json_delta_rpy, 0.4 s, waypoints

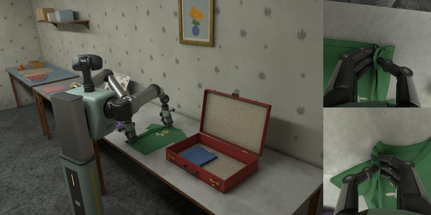R 686 -101 17, 0 -1 -100, -25 -97 1, 2, tips 0 -5 136, 23 13 143, 0 14 143, -23 13 143. L 345 -6 16, 0 -2 -100, 25 97 -2, 4, tips 0 7 137, 23 -13 143, 0 -14 143, -23 -13 143. Base. Camera -918 -1252 949, 75 55 -36, 58 -82 -6

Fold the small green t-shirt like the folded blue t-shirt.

{"right": {"position": {"x": -0.3, "y": 0.5, "z": 0.2}, "grip": 0.00, "thumb": {"thumb_x": 0.0, "thumb_y": -2.0, "thumb_z": 4.2}, "index": {"index_x": 0.0, "index_y": -2.6, "index_z": 1.9}, "middle": {"middle_x": 0.0, "middle_y": -3.1, "middle_z": 1.2}, "ring": {"ring_x": 0.0, "ring_y": -2.7, "ring_z": 1.8}}, "left": {"position": {"x": -0.6, "y": 0.0, "z": -0.3}, "rotation": {"roll": -0.1, "pitch": 0.0, "yaw": 0.0}, "grip": 0.00, "thumb": {"thumb_x": 0.0, "thumb_y": 0.0, "thumb_z": 3.2}, "index": {"index_x": 0.0, "index_y": 3.9, "index_z": 1.9}, "middle": {"middle_x": 0.0, "middle_y": 5.2, "middle_z": 1.2}, "ring": {"ring_x": 0.0, "ring_y": 3.7, "ring_z": 1.4}}, "base": {"forward": -0.3, "left": -0.1, "turn_left": 0.0}}
